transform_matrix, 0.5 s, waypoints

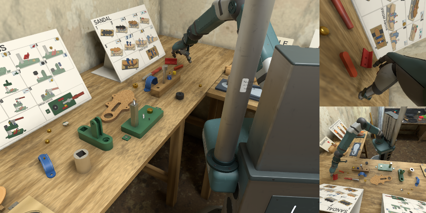R 728 254 30, 40 -28 -87, 58 81 1, 58, tips 15 -3 125, 15 96 125, 6 44 74. Base. Camera -554 339 554, 83 2 -55, 4 -100 3
matrix: -0.707 0.584 0.399 0.728 0.514 0.812 -0.277 0.254 -0.486 0.010 -0.874 0.030; gripper: 0.058; thumb: 0.015 -0.003 0.125; index: 0.015 0.096 0.125; middle: 0.006 0.044 0.074
base: 0.000 0.000 0.000

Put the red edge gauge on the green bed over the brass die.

matrix: -0.708 0.579 0.404 0.730 0.509 0.815 -0.276 0.250 -0.489 0.010 -0.872 0.016; index: 0.015 0.097 0.126
